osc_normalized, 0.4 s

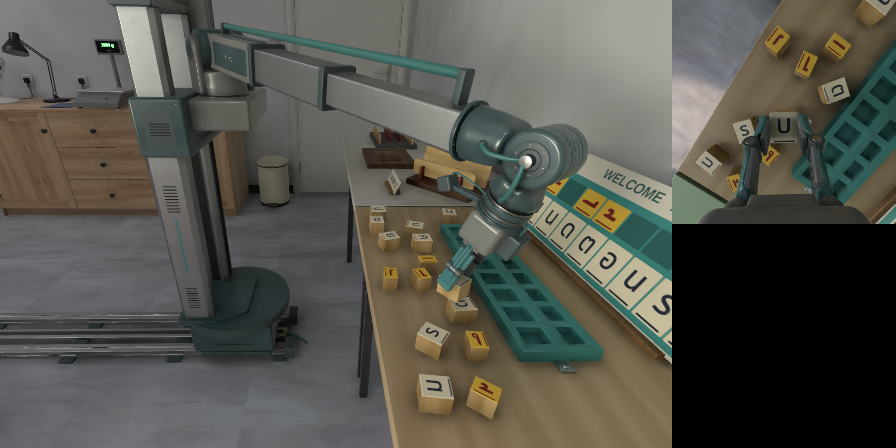R 583 -750 95, -21 27 -94, 80 60 0, 33. Base. Camera 372 -1203 421, 3 89 -46, 100 -3 1

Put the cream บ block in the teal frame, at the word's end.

[0.095, -0.043, 0.007, 0.005, -0.001, -0.464, 1.00, 0.000, 0.000, 0.000]
